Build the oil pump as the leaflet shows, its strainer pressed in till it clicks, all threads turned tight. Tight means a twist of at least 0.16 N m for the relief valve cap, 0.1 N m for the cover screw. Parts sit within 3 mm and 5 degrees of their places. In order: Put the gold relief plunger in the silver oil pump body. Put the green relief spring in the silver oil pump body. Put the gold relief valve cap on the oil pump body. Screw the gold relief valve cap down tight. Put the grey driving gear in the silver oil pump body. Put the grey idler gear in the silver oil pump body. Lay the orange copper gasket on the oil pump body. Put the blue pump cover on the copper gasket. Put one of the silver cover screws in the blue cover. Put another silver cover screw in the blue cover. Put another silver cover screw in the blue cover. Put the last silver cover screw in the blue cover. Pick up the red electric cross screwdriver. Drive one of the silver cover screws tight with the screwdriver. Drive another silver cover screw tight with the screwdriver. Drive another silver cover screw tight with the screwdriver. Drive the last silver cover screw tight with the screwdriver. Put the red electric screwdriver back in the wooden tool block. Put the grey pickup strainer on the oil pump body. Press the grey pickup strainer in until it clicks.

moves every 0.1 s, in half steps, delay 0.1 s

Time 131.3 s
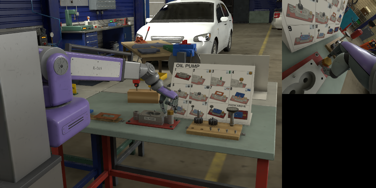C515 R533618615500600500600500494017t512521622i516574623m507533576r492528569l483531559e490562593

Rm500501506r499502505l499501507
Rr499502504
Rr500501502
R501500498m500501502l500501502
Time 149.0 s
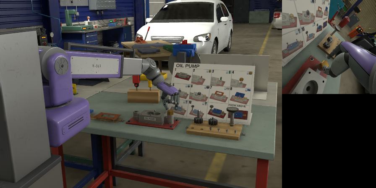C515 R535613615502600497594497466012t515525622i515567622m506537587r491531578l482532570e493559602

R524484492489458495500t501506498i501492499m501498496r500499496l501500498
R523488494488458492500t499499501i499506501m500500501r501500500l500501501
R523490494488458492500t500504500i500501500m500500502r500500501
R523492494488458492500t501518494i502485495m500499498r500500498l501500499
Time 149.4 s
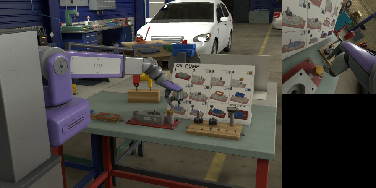C515 R540610613507599490599492494006t515529621i515564622m506536585r492531577l482532569e494557597

R524492492490458493500t500498501i500503501m500500501r500500501l500500501
R524494492490458493500m500501501
R523494491489458495500r500500501
R523494491489458495500
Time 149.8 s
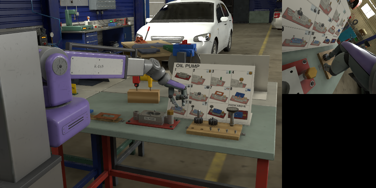C515 R545609612515598486597488522006t515530622i516566623m506536586r492531578l482532570e495557591

R522496493490458493500
R524496492490458493500
R523496494490458493500
R523496491487458494500
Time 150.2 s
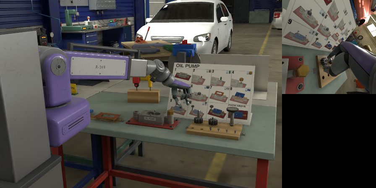C515 R550608611523596484587488549010t515527622i515568623m506537587r492531578l482532570e499558585

R523496491488458492500
R523496491490458493500
R523498491489458495500
R523498491489458495500
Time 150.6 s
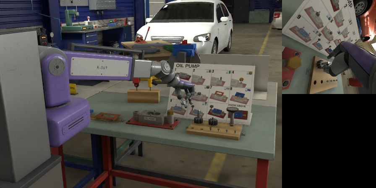C515 R554607610531594484569489571010t515527622i515568623m506537587r492531578l482532570e503558579

R524498492487458494500
R524498492490458493500
R523500491489458495500
R523502491489458495500
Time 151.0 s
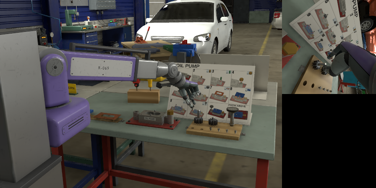C515 R559607609539591487547493588010t515527622i515568623m506537587r492531578l482532570e510557574

R523504491487456494500
R522508493490460493500
R519512494492466494500
R513512495495478497500
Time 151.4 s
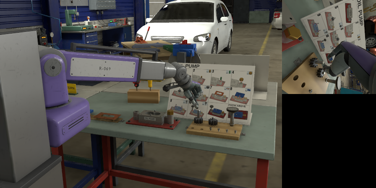C515 R564609608545589492522498598010t515527622i515568623m506537587r492531578l482532570e517558570

R505510496
R499506497498496499500
hold
hold
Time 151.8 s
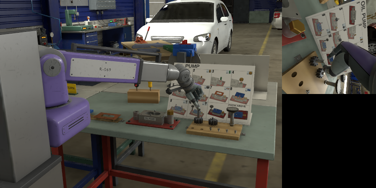C515 R565610607547588493515500599010t515527622i515568623m506537587r492531578l482532570e520560569

hold
R501514498t500504500i500496500
R501530498500502500500t500506500i500494499
R501536498t500506500
R500526500t500505500i501496500
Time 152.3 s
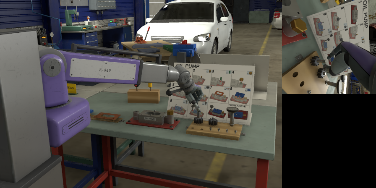C515 R565613607547588493515500599006t515530622i515565623m506537587r492531578l482532570e521562569

R500514500t500505500i500501500
Rt500504500i500501500
Rt500504500i500498500
Rt499505500
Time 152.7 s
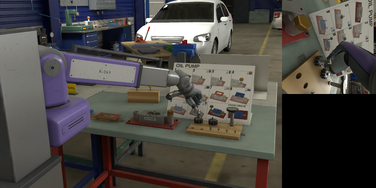C515 R565617607547588493515500599000t515536622i516563622m506537587r492531578l482532570e521565569

Rt500505500i500501500
Rt500504499i499500500
Rt501509496i501493499m500499497r500500497l501500499
Rt502513494i502486497m500498496r500499496l502499496
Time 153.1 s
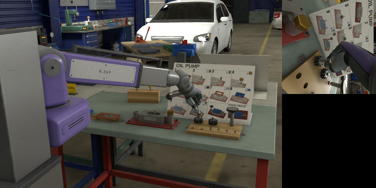C515 R565617607547588493515500599000t515539623i516563622m506537587r492531578l482532570e521565569

Rt501514493i502485496m500498496r500499496
R498488499t501517493i502485496m500498496r500499496l502499496
R498470499m500498496r500499496l502500496
R484452509500492500500m500498496r500499496l501499496
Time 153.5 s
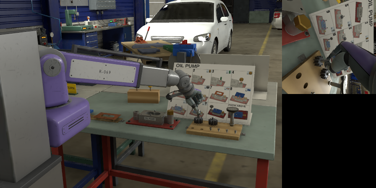C515 R565617607547588493515500599000t515539622i516561622m506535584r492530574l483531566e521565569

R458444522499478502500i502487496m500498496r500499496l501499496
R434444537499466502500t502518493m500499496r500499496l500499496
R421452545499460502500m500499496r500499496
R415460546500456500500t502516493m501499496r500499496
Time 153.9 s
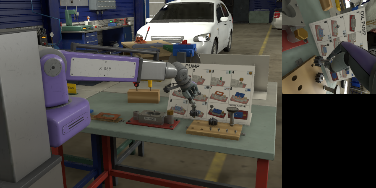C515 R559607611547588498504501600000t515540622i516561622m506534580r492529570l484530561e517557570

R413468542500456500500i502485496m501499496r500499496l501501499
R409472537502454501500t501515494m501499496r500500496l501501499
R407478531501456503500m500499496
R405486522501456503500m500499496l500501499
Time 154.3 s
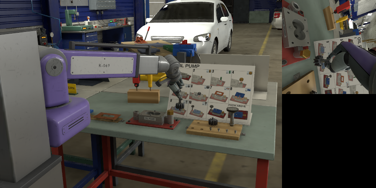C515 R543601620546588510476501597000t516540622i516561622m507533576r492528566l484530558e510551573

R401492515502454501500t501516493m500499496r500500497
R400498509502454501500m500499496
R398504508502454501500
R405514505502458501500
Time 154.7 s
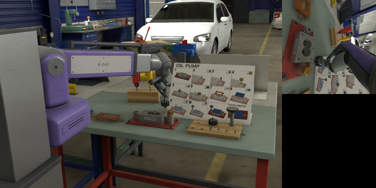C515 R525599623541588524449501586000t515539622i516561622m507532572r492528564l483531556e502550573

R420524504502466501500
R444526501502476501500
R471518500
R491508499499494502500
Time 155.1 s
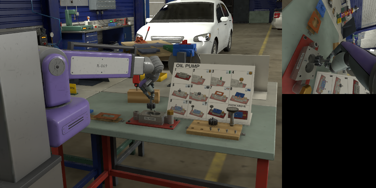C515 R509603625535588533431500572000t515540622i516561622m507532571r492528564l483531556e495553573

R498502499
hold
hold
hold
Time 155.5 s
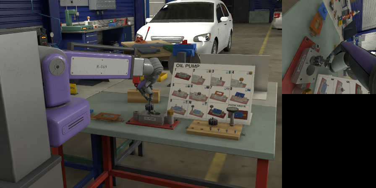C515 R508605625534588533429500570000t515539622i516561622m507532571r492528564l483531556e495554574

R500514500502504501500
R500528500503508502500
R500532500
R498526499
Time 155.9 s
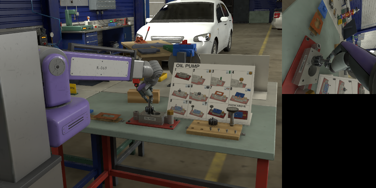C515 R508608625534588533431499573000t515540622i516561622m507532571r492528564l483531556e495556573

R498520499
R499520497
R501520498
R501518498
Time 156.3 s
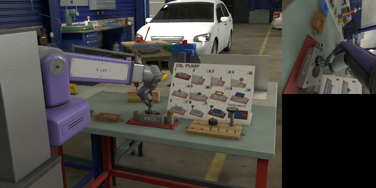C515 R508613625534588533431499573000t515540622i516561622m507532571r492528564l483531556e495561573

R498510499
hold
hold
hold
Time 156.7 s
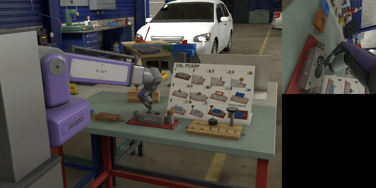C515 R508615625534588533431499573000t515540622i516561622m507532571r492528564l483531556e495563573

R501500498t502513495i502489497m500500499
Rt501504498i501496499r500500499
Rt500499500i500501500m500500501r500500501
R500498500m500500501r499500500
Rt500499500r500500499
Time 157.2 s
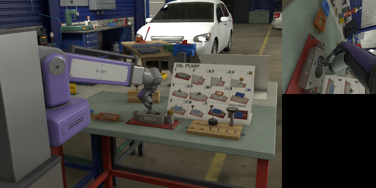C515 R508615625534588533431499573000t516538622i516562622m507532571r492528564l483531556e495563573

Ri500501500r500500499
Rt499497500i499503501m500500499
Rt500491499i499507501m500501503r500500503l500499504
Rt500489500i499507501m500502506l499500505
Rt500492499i500504500m500501506r499502508l499500509
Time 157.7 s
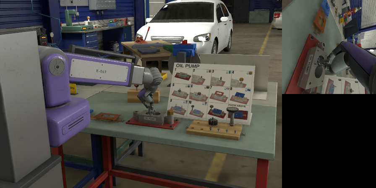C515 R508615625534588533431499573002t515532622i515567623m507533573r492528566l483531558e495563573

Ri500501500m499502510r499501506l500500505
R512490501500506500500t500499500l500501508
R535474505500518500500t500496500i500503500m499502507r500501503l500501506
R564468509499530502500t500493500i500507500m500501503r500501503
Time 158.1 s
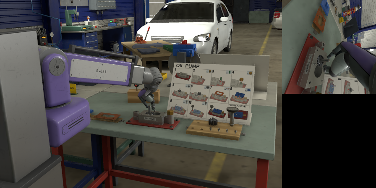C515 R509614625535588533433499574011t515526622i515570623m506535583r492529574l482531566e495563573

R583476513499536502500t500490500i500510500m500501503r500501503
R591490511499540502500t500491500r500501502l500501502
R593498505500544500500
R594500496500546500500
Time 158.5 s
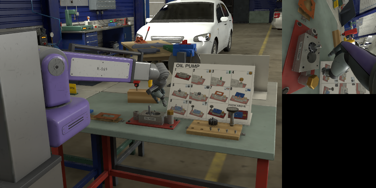C515 R524611627540589523452499588026t515517622i515579623m506536586r492531577l482532570e502559576

R592502485499544497500
R592504475499544497500
R593504466499544497500
R594506458499544497500
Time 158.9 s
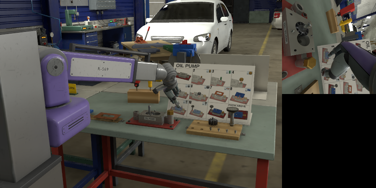C515 R542612624545589510479499598028t515515622i515580623m506536587r492531578l481532570e509560577

R594506450499544497500
R593508445499544497500
R594508440498544496500
R592508439498544496500
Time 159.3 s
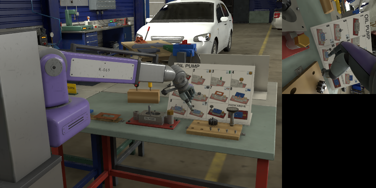C515 R560613615546589497508499600028t515515622i515580623m506536587r492531578l481532570e517561574

R590510438498544496500
R584516444498540496500
R571528452498534496500
R549528468499524497500
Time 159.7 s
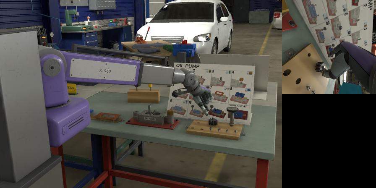C515 R577616603545588484534500594028t515515622i515580623m506536587r492531578l481532570e526564571

R522520481
R506510492
hold
hold
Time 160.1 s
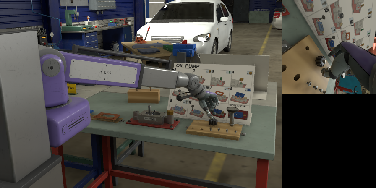C515 R581619600544587480541500591028t515515622i515580623m506536587r492531578l481532570e530568570

hold
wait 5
R498510499t500503500i500496500
R498524499500498500500t500504500i500495500
R497528501t500504500
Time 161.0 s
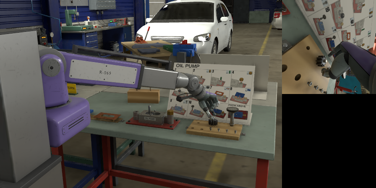C515 R581621600544587480541500591026t515516622i515578623m506536587r492531578l481532570e530568570

R498524499i500495500
R498512499i500495500
Rt500501500i500499500
Rt500503500
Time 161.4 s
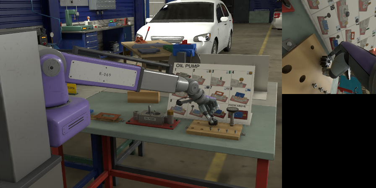C515 R581625600545587481540500592021t515519622i515574623m506536587r492531578l481532570e530572570

Rt500504500
Rt500504500
Rt500504500
Rt500504500
Rt500504500
Rt500503499i500494499
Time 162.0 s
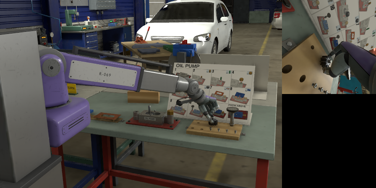C515 R581625600545587481540500592017t515524622i515575623m506536587r492531578l481532570e530572570

Rt501509497i501486498m500499497r500499497l501500498
Rt502516494i502479496m500498496r500499496l502499496
Rt501515495i502483497m500498496r500499496
Rt500508498i501491499m500498496r500499496l502500496
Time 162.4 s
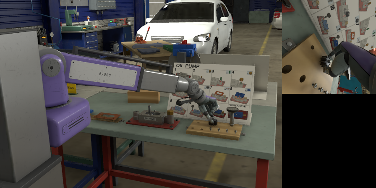C515 R581625600545587481540500592013t515526621i515572623m506535584r492531576l482532568e530572570

R498488499i501491499m500498496r500499496l502500496
R498470499m500499496r500499496
R482454505498500499500t500509498i501489499m500499496r500499496l501499496
R454446515t501511497i502486498m501499496r500499496l500499496
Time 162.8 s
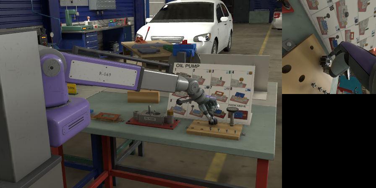C515 R581623600544587481540500592012t515526621i515572623m506533580r492529572l484531563e530571570

R422448526497502501500t500509498i501489499m501499496r500499496l500499496
R401452532497504501500t501512497i501488498m500499496r500499496
R391458535496506502500t501514496i501485497m500499496r500500496l500501498
R389462536497506501500t501517495i502483497m500500496
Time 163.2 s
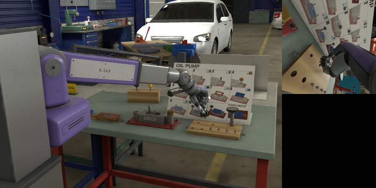C515 R569614604544587479541501591011t515525622i515571623m507532575r492528568l483530559e519562574

R388464537497504501500t502519494i503481496r500500497
R389470536497502501500t502522492i503479495m500501498r500500497
R388476537t502521493m500501498
R386484536r499501498
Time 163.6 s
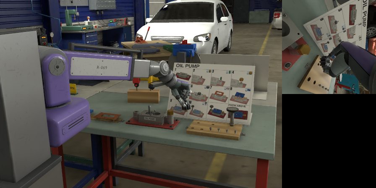C515 R548607611544587476544503590010t515526621i516570623m507532571r492528565l483531557e499557579

R386494536502496501500m500500499
R387506534504494501500
R399518531507492500500
R417530526
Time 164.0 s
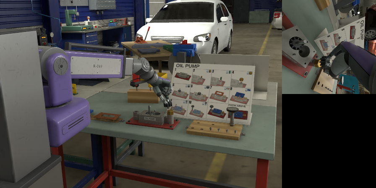C515 R527606618544587477542503591011t515526622i515570623m507533570r492529564l483531557e481555583

R445532516503496502500
R474522509
R494510501
hold
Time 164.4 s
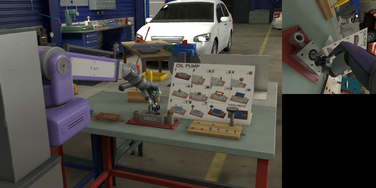C515 R515612622545587480540500592011t515525622i515570623m507533570r492529564l483531557e472560584

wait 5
R501498498
hold
hold
hold
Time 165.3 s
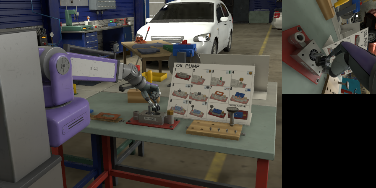C515 R515612622544588480540501592011t515525622i515570623m507533570r492529564l483531557e472560584

R501504498502498504500
R501510498506498509500
R504514498507498512500
R506512499505500513500
R504510501505500513500
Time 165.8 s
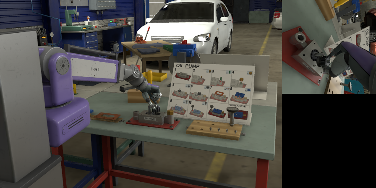C515 R515614622541590483539500592011t515525622i515570623m507533570r492529564l483531557e474561583

R503510499505500511500
R501510498
R499514497
R498514499
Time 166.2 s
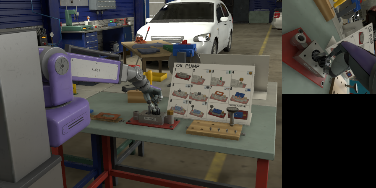C515 R516617622534593486539500592011t515525622i515570623m507533570r492529564l483531557e477562582

R500514500
hold
R501502498
hold
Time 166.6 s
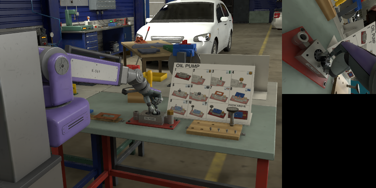C515 R516619622534593486539500592010t515526621i515570623m507533570r492529564l483531557e477564583

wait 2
R500500500t500510497i501490498r500500499
Rt499500500i500501500r500500499
Rt500499500r499500500
Rr499500500
